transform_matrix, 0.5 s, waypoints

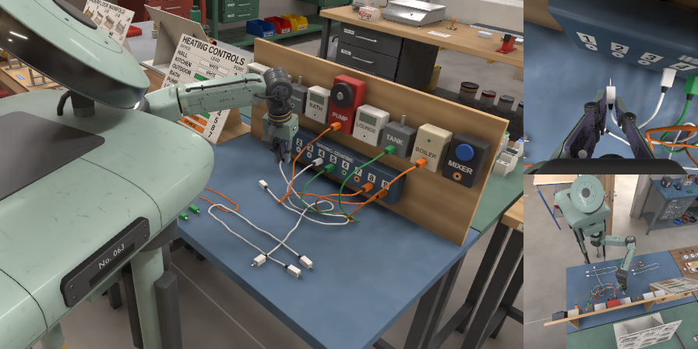R 793 -53 930, 29 -2 -96, -7 -100 0, 14. Base. Camera -258 -466 1558, 78 35 -52, 44 -90 5
matrix: 0.956 -0.070 0.285 0.793 -0.067 -0.998 -0.022 -0.053 0.286 0.002 -0.958 0.930; gripper: 0.014
base: 0.000 0.000 0.000

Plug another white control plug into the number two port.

matrix: 0.895 -0.338 0.291 0.817 -0.322 -0.941 -0.102 -0.051 0.308 -0.003 -0.951 0.933; gripper: 0.000
